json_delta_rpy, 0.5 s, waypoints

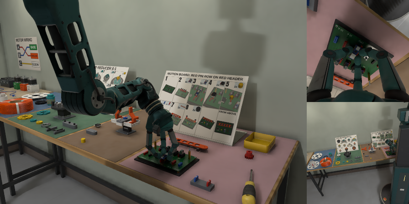R 430 51 33, 4 -11 -99, -26 96 -12, 14, tips 0 -23 153, 10 6 148, -10 6 149. Base. Camera -70 -545 414, 59 77 -24, 79 -61 -2

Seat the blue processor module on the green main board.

{"arm": {"position": {"x": -0.3, "y": -0.3, "z": -2.8}, "rotation": {"roll": 0.0, "pitch": 0.2, "yaw": 0.0}, "grip": 0.22, "thumb": {"thumb_x": 0.0, "thumb_y": -2.2, "thumb_z": -1.0}, "index": {"index_x": 11.9, "index_y": 6.7, "index_z": 4.1}, "middle": {"middle_x": -12.0, "middle_y": 6.8, "middle_z": 3.8}}}
